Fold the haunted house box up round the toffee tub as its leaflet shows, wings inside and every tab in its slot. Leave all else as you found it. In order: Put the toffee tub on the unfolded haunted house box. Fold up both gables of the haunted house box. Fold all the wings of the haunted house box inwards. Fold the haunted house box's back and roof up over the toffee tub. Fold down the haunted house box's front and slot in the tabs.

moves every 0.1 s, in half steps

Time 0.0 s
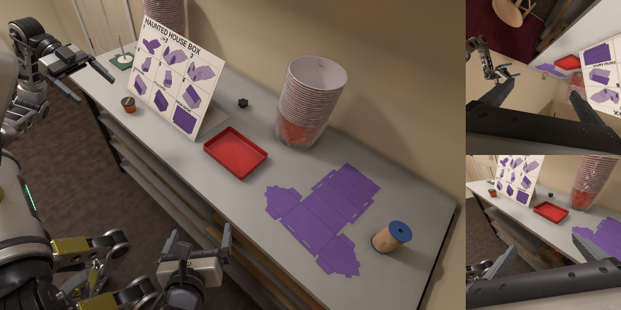C551 R488639310511544589596471503110e460674225 L412617398576550459542509590110e338654418

L500500500500500500491
L497516521500492504500
L492542550500478512492
L490556566500470514500
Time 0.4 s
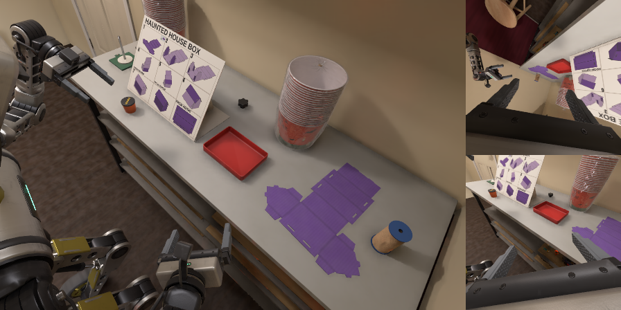C551 R488639310511544589596471503110e460674225 L410623405577554467532511594093e335656417

L492556562501468516492
L495552555502466518500
L494548551501466516493
L495546548501468516500
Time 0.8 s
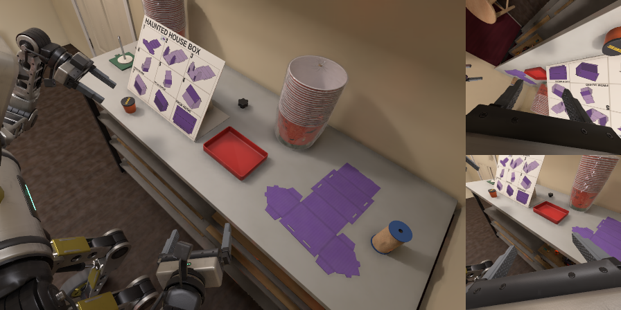C551 R488639310511544589596471503110e460674225 L409634417576563487506513599078e329659413

L497544544501468516500
L498544542501468516500
L497542540502468518500
L497542540502468518500e490494499
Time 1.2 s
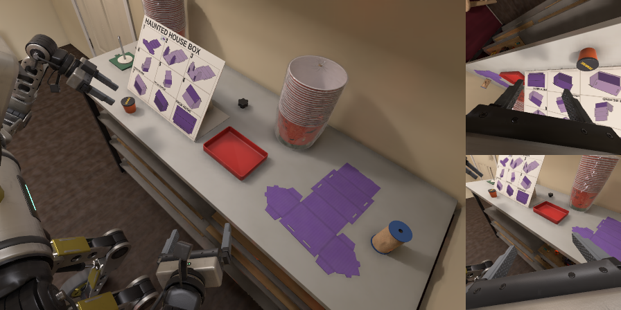C551 R488639310511544589596471503110e460674225 L408644426568573505480512597078e325658412

L497540540501468516500
L495540541501468516500
L494540542501466516500
L495540544501466516500
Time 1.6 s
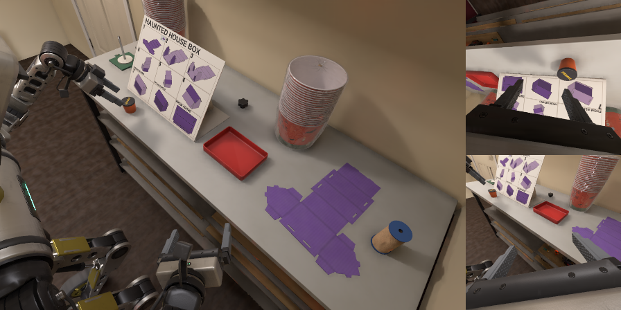C551 R488639310511544589596471503110e460674225 L407653435555581521455508589078e323656412

L493540545501468516500
L491540549501468516500
L488540552501468516500
L490530540500476512500
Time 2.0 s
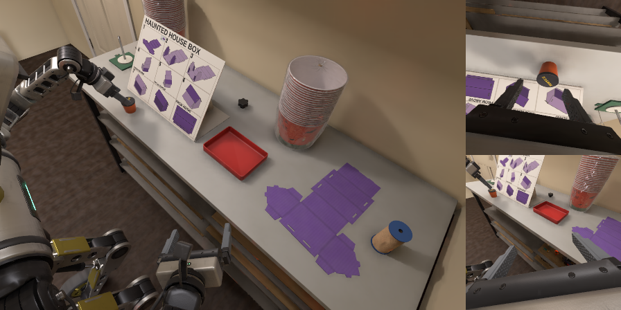C551 R488639310511544589596471503110e460674225 L405661446539586532435501576078e324652414

hold
L498502501
hold
L500500500
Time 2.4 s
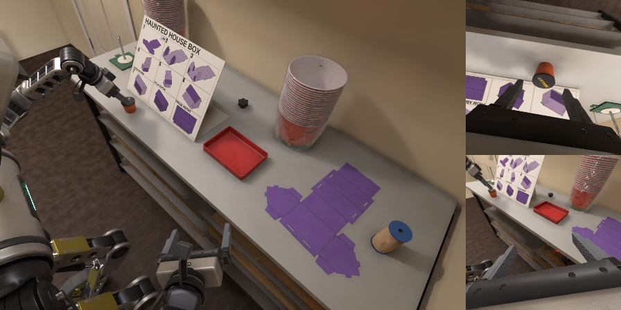C551 R488639310511544589596471503110e460674225 L405662447537587533433500575078e324652415

L505512504
L510530508
L514542510e506524491
L514546510
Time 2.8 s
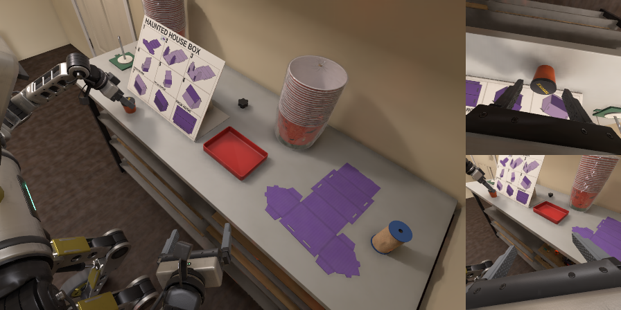C551 R488639310511544589596471503110e460674225 L407669449538587533434500575078e325655414

L514546510
L512544511
L510534508
hold
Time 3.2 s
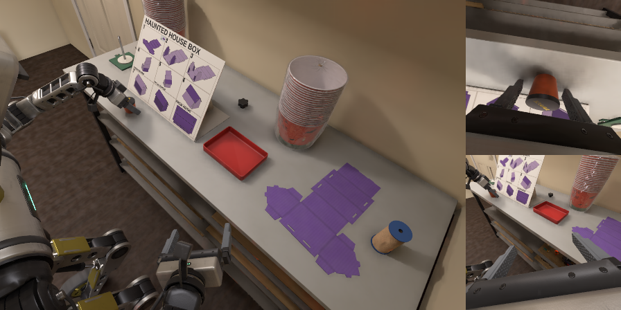C551 R488639310511544589596471503110e460674225 L409677450537587533434500575078e326659412

hold
L500500500500500500495
L500500500
L500500500500500500495
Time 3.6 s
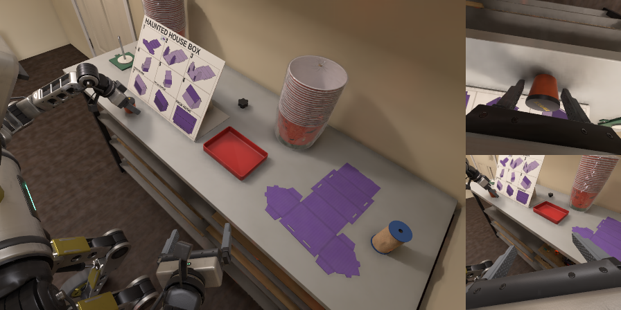C551 R488639310511544589596471503110e460674225 L409677451537587533434500575068e326659412

hold
L500500500500500500495
hold
L500500500500500500495
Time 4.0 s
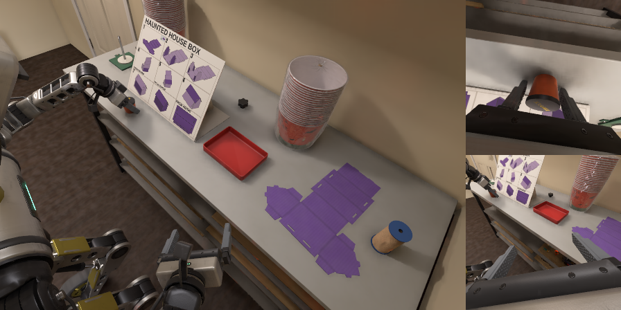C551 R488639310511544589596471503110e460674225 L409677450538587533434500575058e326659412

hold
L500500500500500500495
hold
L500500500500500500495
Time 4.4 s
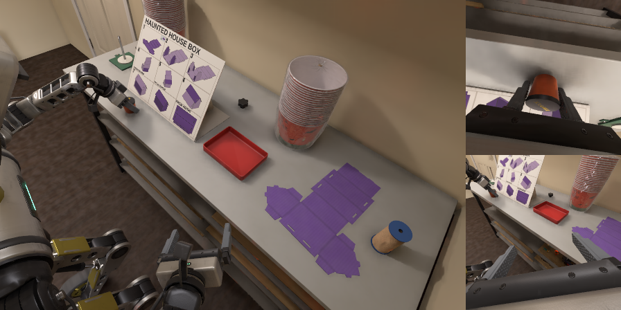C551 R488639310511544589596471503110e460674225 L409677451538587533434500575051e326659412

hold
L500500500500500500495
hold
L500500500500500500495
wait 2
L490468492
L483438480500502500500
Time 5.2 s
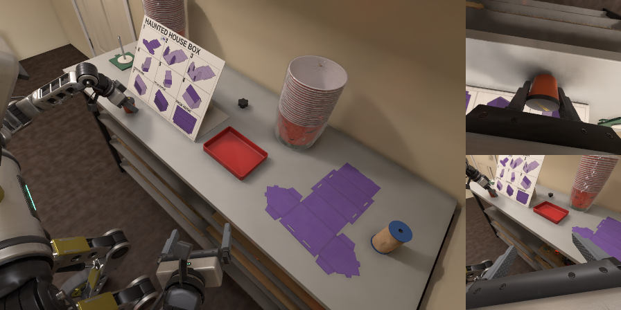C551 R488639310511544589596471503110e460674225 L408675450538587533434500575050e325658412

L494430461500510500500
L511444443500522500500
L531462426500530500500e526500512
L547476413500534500500e545510512
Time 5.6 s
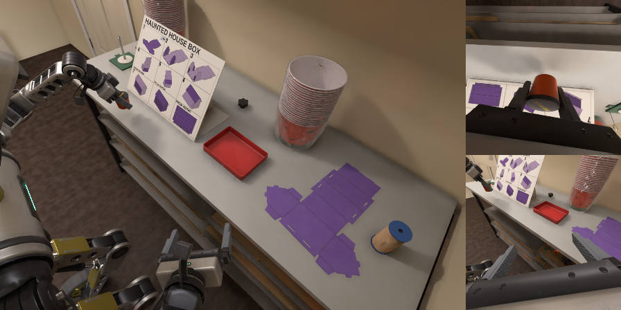C551 R488639310511544589596471503110e460674225 L410662438542586528445500584050e327654415

L558486409500534500500e553502516
L564490410500532500500e557494518
L566492410500530500500e564492519
L569494411499526498500e573494515
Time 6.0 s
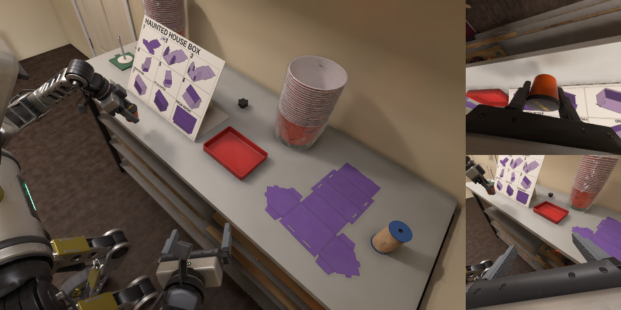C551 R488639310511544589596471503110e460674225 L424660418547587517467499594050e340654419

L569496411497524499500e579494512
L567496412497524499500e583492507
L568494414499522498500e585486503
L568494414500522500500e589484498
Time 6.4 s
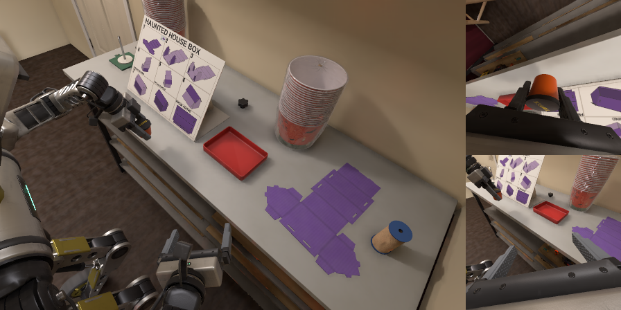C551 R488639310511544589596471503110e460674225 L437659401549587509482500598050e359652421

L567492412500520500500e594490488
L565490412499518498500e591484483
L564488410499518498500e587474480
L562486411500516500500e589476472
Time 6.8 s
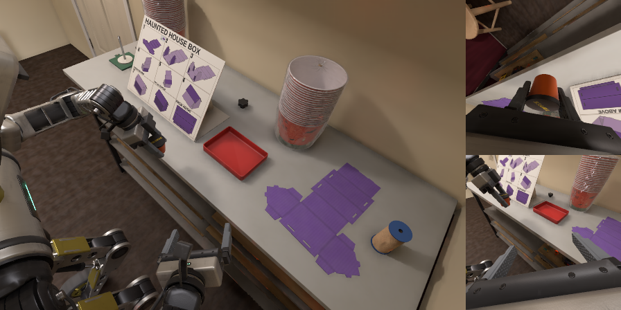C551 R488639310511544589596471503110e460674225 L454657380550587501498500600050e379648418

L559482410500516500500
L558480409499516498500
L555478408499514498500
L555476408499512498500
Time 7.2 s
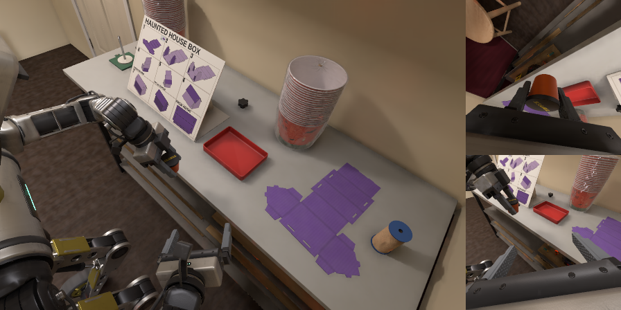C551 R488639310511544589596471503110e460674225 L467653360549587495510500600050e399643408

L553474407499512498500
L550472407500512500500
L548468408500512500500
L544470413499512498500
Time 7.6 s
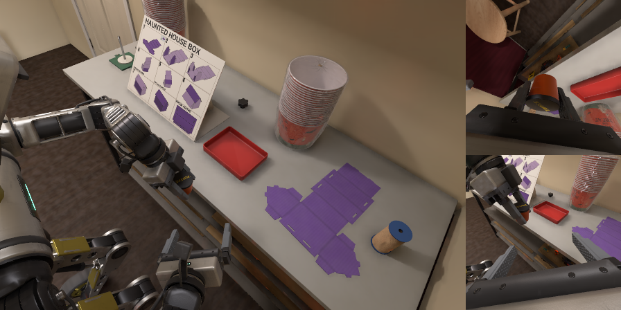C551 R488639310511544589596471503110e460674225 L478647339548587491519500598050e414635394

L525482446
L508494483
hold
L499500503
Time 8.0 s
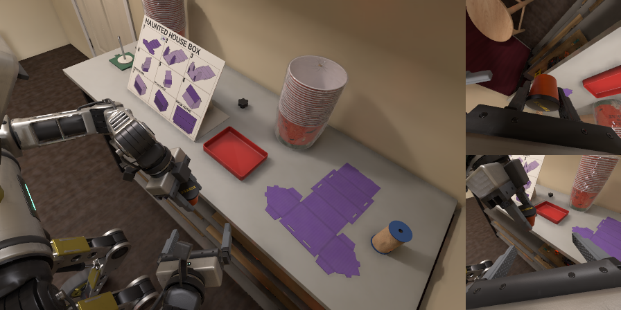C551 R488639310511544589596471503110e460674225 L482645332549586489522500598050e417632389

hold
hold
B504500504
B517500514
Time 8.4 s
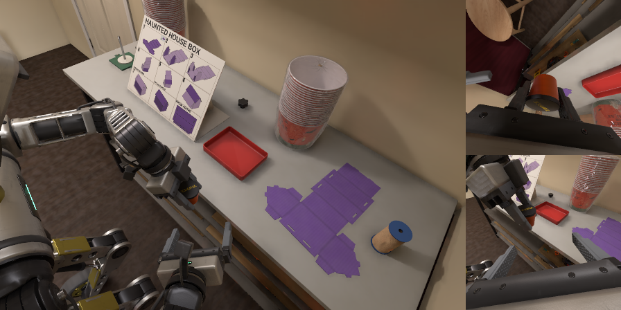C551 R489639312510544589596471503110e461674226 L482644334549586490521500598050e417633389

B533501526
B543501534
B543501534
B534501527
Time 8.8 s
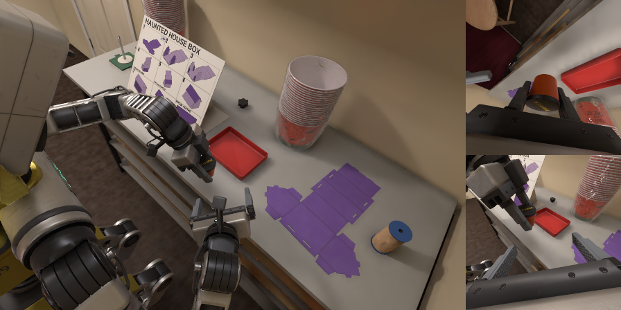C551 R501640335501544590595472513110e479674245 L492645356550587494511500599050e422633403

B518501514
B506500498
B505500480
B512499464
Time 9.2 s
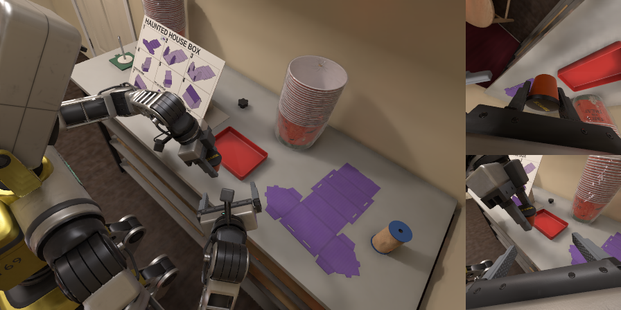C551 R504639335503544590595471510110e484674249 L496644356550586493514500599050e425633408

R503502501 L503502501 B520499450
B526499440
R501500497 L501500497 B528499434
L500500500500502500500 B528498433
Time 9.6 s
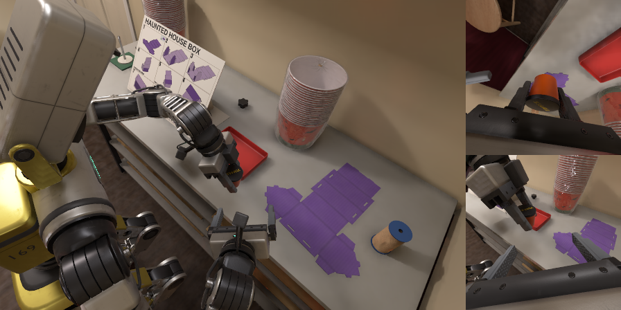C551 R514639321520544587596471493110e478674241 L510645344547586484532500595050e449632407

B526498436
L500500500500500500500 B523499445
B517500457
R499500503 B511500472
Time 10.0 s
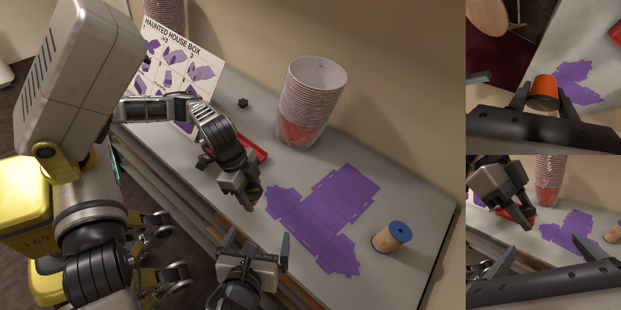C551 R521639309533544583593472478110e472674235 L520645332544587476547500588050e471633403

L498498501
R499500503 L499498503
hold
hold
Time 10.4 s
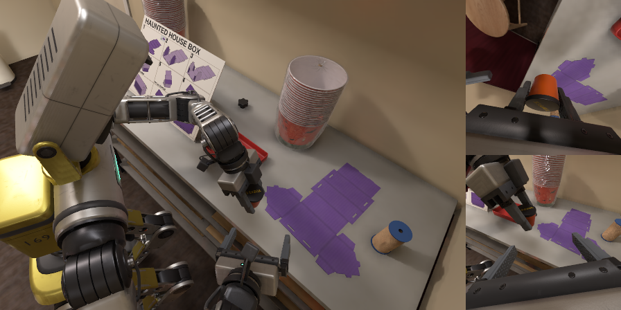C551 R521639308534544583593471477110e471674234 L521645331544586476547500588050e473632403

hold
L534512486500496500500
L569526475500494500500
L580540480500492500500
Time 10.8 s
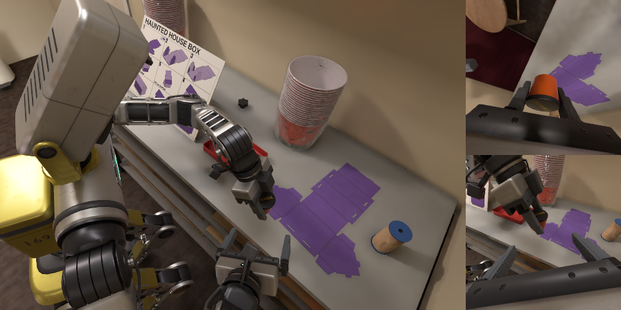C551 R521640308534544583593471477110e471674234 L530648328544587478545500589050e474632398

L574546498499488498500
L567554519499488498500
L562558534500488500500
L566556534500490500500
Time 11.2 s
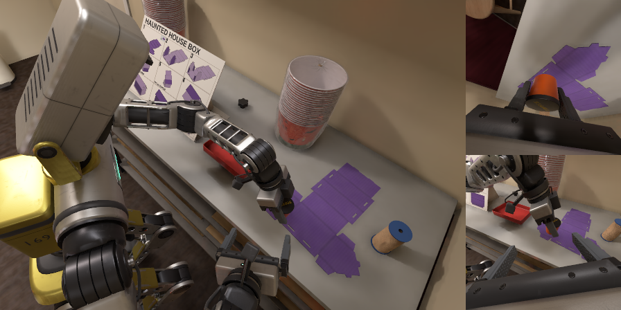C551 R521639308534544583593471477110e471674234 L545660333546587482536501593050e475634395

L572552523501492497500
L579546512501494497500
L577538506
L548522500500498500500
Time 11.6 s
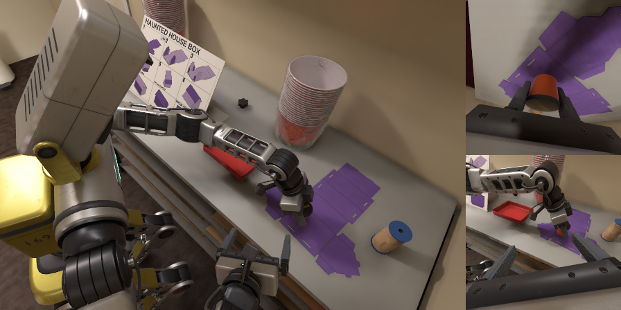C551 R521639308534544583593471477110e471674234 L559669335546587483533500594050e476634385

L516506499
hold
hold
L503508498
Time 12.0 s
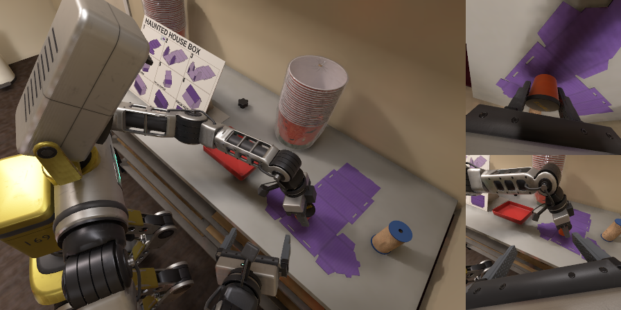C551 R521639308534544583593471477110e471674234 L561670335547587484533500594050e476633383

L506518498
L508522497
L508520497
L505520497
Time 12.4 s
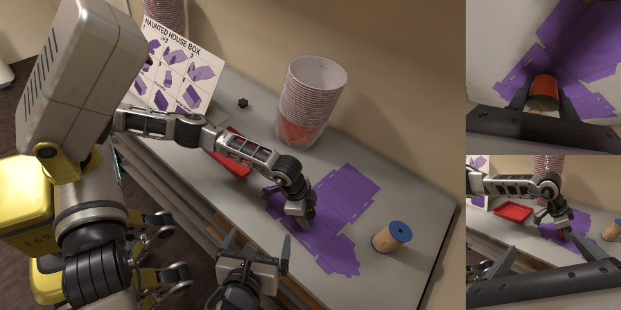C551 R521639308534544583593471477110e471674234 L563675335547587484533500594050e475634380

L506518498499500498528e503500493
L504510500e502496499
Le503496501
L500500500
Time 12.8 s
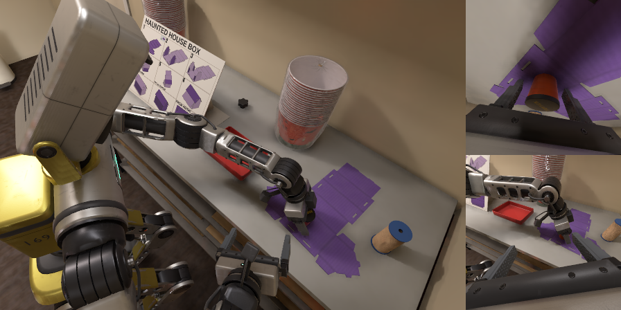C551 R521640308534544583593471477110e471674234 L564677335547587483533500594078e475634380

hold
hold
R514504496488492500494 L484458505
R531508492474484500488 L468424513501500502500
R539510490469482500500 L453436534505506504500
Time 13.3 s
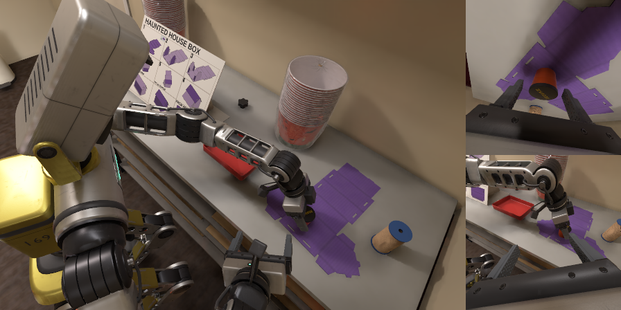C551 R524640308529552581594470486098e476668231 L560668336547587483533500594078e476631386

R543514489469482500494 L446470549508512512500
R547516492471482499500 L446500556511518517500
R550520492471484499493 L450518551513524520503
R553524495471484499500 L456524542514526522500
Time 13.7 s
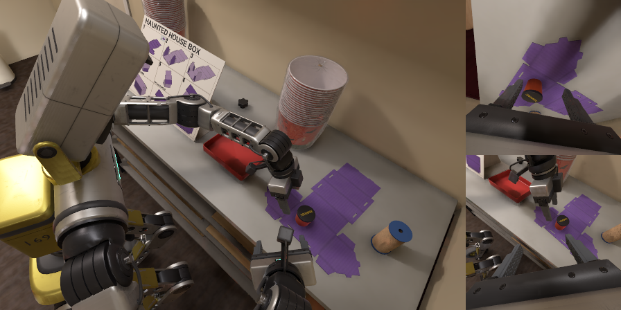C551 R533643306520567572595469503085e485651226 L550666345538591485543497590079e474632399

R556526495469484500495e552456519 L464520532514524522500
R561528495469484500500e561484544 L471514525516524521500
R563530498471482499500 L477510524516524521500
R564534500471482499500 L482510523514526522500
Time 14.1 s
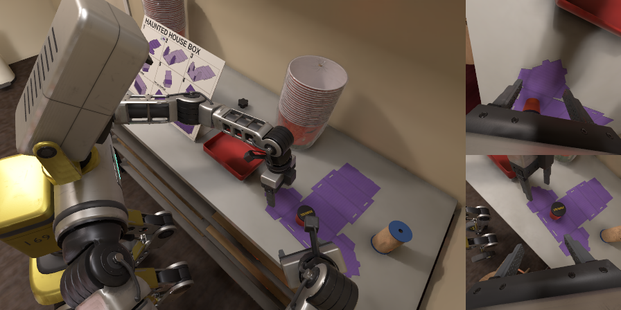C551 R545649305511582556593472522080e498645234 L543670352521597489559496580081e475630399

R567536500469482500500 L485510529514526522500
R568538499469482500500e549482559 L486510535516524521500
R570538498470482498500e544466550 L489510538515522519500
R572540497470484498500e542464554 L493506523508514512500
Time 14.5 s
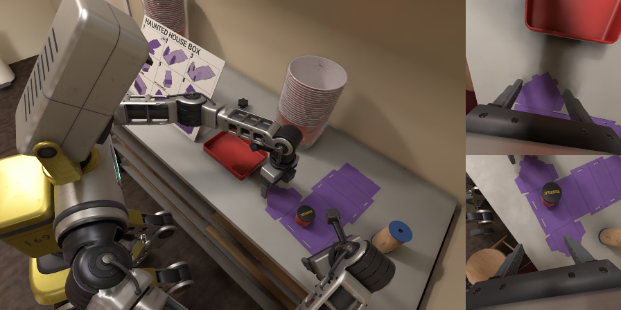C551 R562658304503594535588481543080e509641247 L539672360502600499575500566081e476627394

R576540497470484498500
R578542496471482499500
R575542495471482499500 L500500500
R565536494475486497500
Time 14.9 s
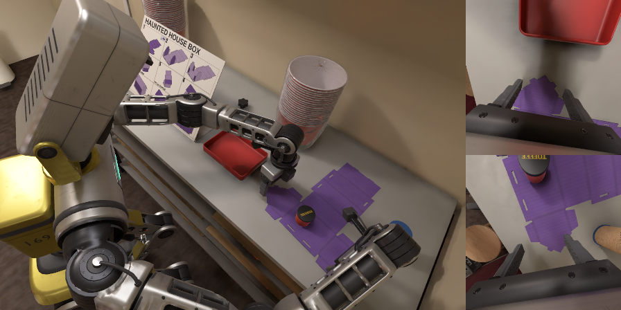C551 R579667303499599514581492558080e517634264 L539672361500600500577500564081e476627394

R556528495479488497500
R551526494482490497500
R534518497487492499500
R514508500
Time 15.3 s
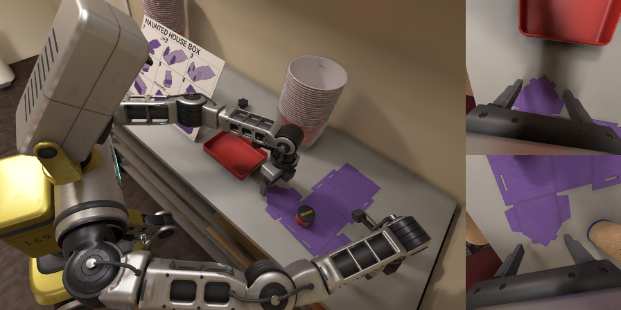C551 R589672301499600501577500564080e521627280 L539672361500600500576500564081e476627394

hold
hold
hold
hold
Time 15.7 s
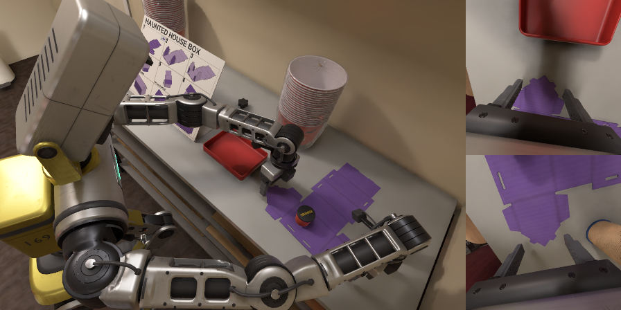C551 R589672301500600500576500564080e521627281 L539672361500600500576500564081e476627394

R499502503
hold
hold
R500524500 L502524499
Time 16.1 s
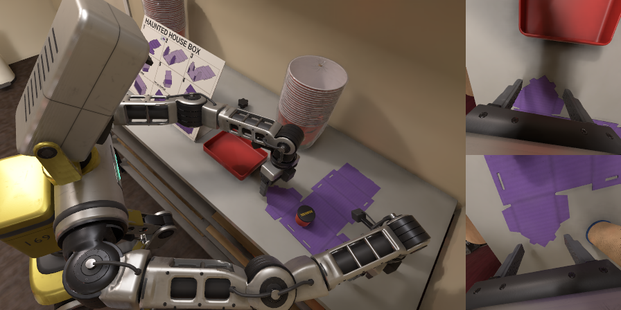C551 R589673302500600500576500564080e521627281 L539673361500600500576500564081e476627394

R500544500 L502544499
R502538499 L502538499
R502518499 L501518502
R500506500
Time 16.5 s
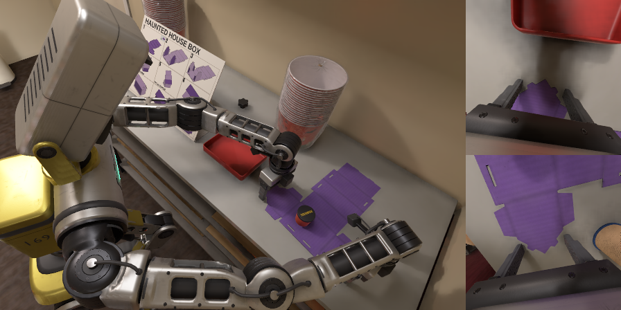C551 R589679302500600500576500564080e520630281 L539679361500600500576500564081e475630394

hold
R500508500500500500497 L500504500501500502497
hold
R500506500500500500497 L500504500500500500497
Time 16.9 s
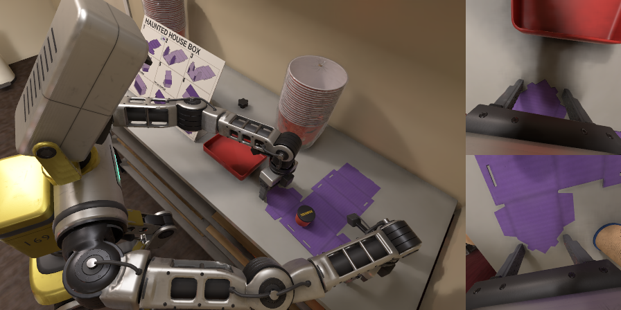C551 R589679302500600500576500565073e520630281 L539679361500600500576500564075e475630393

hold
R501506502500500500497 L500504500500500500497
hold
R500506500500500500497 L500504500500500500497
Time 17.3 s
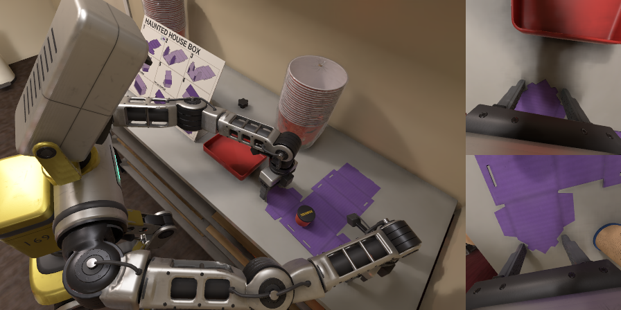C551 R589679302500600500576500565067e520630281 L539679361500600500576500564068e475630394

hold
R500508500500502500497 L501504502500500500497
hold
R501508502500500500497 L501504502500500500497
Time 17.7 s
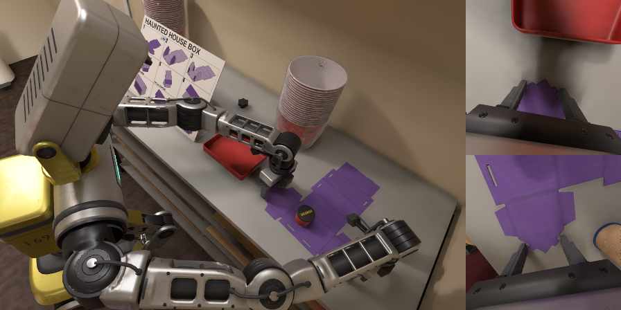C551 R589679301500600500577500564062e520630280 L539679361500600500576500564063e475630394

hold
R501508502500500500497 L502504499500500500497
hold
R501508502500500500497 L502504499500500500497
hold
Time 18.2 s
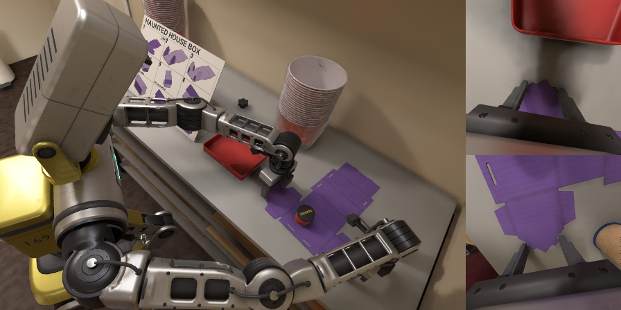C551 R589679301500600499577500564060e520630280 L539679361500600500576500564061e475630394

R501508502501500502497
L502504499500500500497
R501506502500500500500
hold
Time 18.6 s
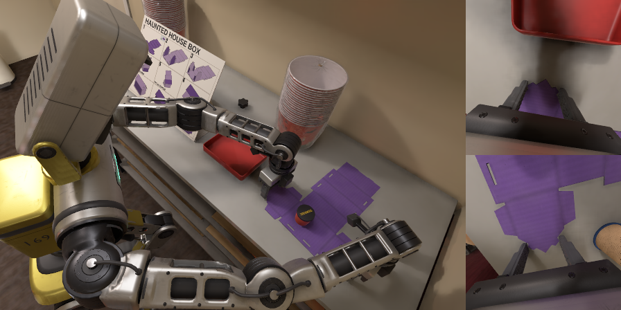C551 R589679301500600500577500564060e520630281 L539679361500600500576500565061e475630394

hold
hold
R498504501 L502502499500502500500
R485504495500506500500 L499502503500508500500
R466504488501514502500 L497502507500514500500
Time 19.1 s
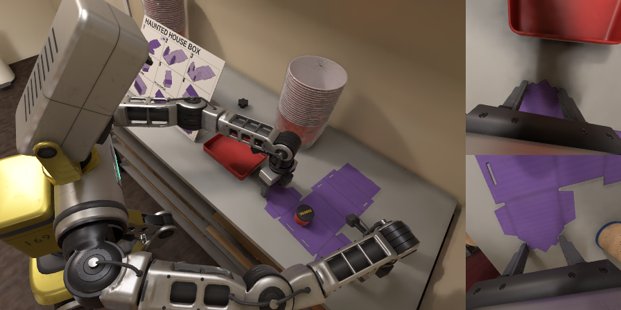C551 R587679300500600500579500562060e520632277 L539679362500600500579500562061e475630394

R452504483501520502500 L495502510500520500500
R443504482501522502500 L496502512500522500500
R436504481500524500500 L496502512500524500500
R434504482501526502500 L498502511500526500500
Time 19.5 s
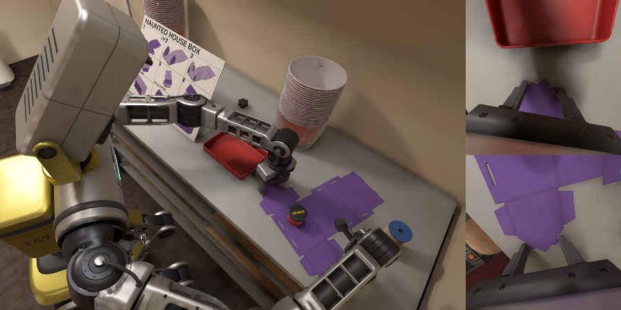C551 R575679296501600499588499547060e516638260 L538679364500600500588500548061e475630398

R434504485501524502500 L500502512500526500500
R439504489501524502500 L502502511500524500500
R444504490501522502500 L501502509500520500500
R454504494501518502500e481496462 L502502506500518500500
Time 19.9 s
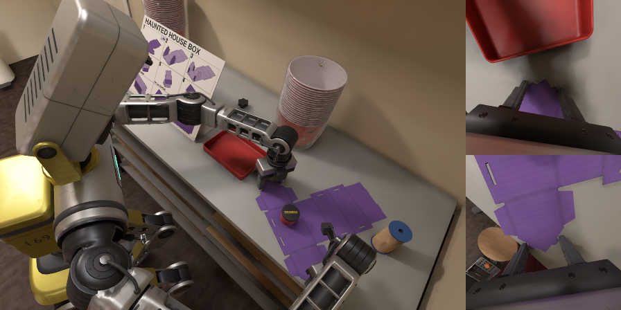C551 R563679293501600500595499532060e510641248 L538679367500600501595500532061e474630400

R471504499500510504497 L502502503
R488504503
hold
R499504503 L502502499499500498500
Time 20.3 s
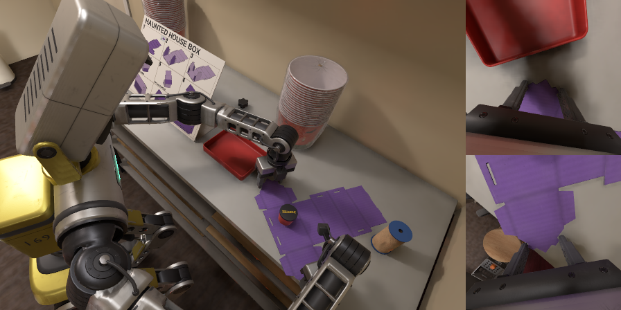C551 R560679293500600499596500529060e509640246 L538679367500600501596500529061e474630400

hold
hold
R500488504 L501486497
R499468510 L502466496
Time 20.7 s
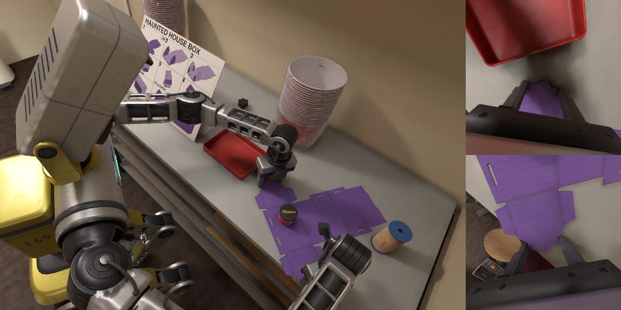C551 R560677293499600499596501529060e509640246 L538677367500600501596500529061e474630400

R497448518502500499500e513470509 L506446487
R494438528e512460507 L507438474
R490438537e518454517 L511438462
R488442548503498501500e518454521 L514444451496500500500
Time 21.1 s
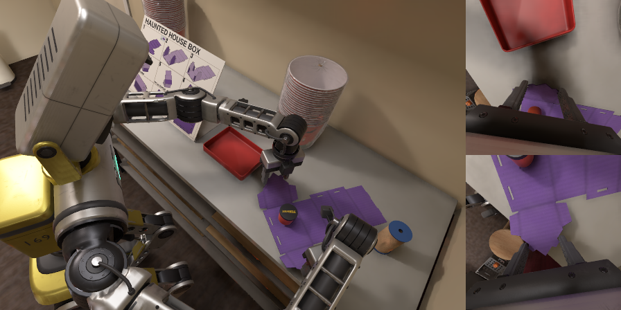C551 R559664299500600499596500528060e512632248 L540664362500600500596500529061e476622394

R487454554517498504500e510468512 L516456447483500496500
R487468554531498508500e503480501 L516468447471500492500
R487480554535500511500 L516478447465500489500
R486488552535500511500 L516486447465500489500
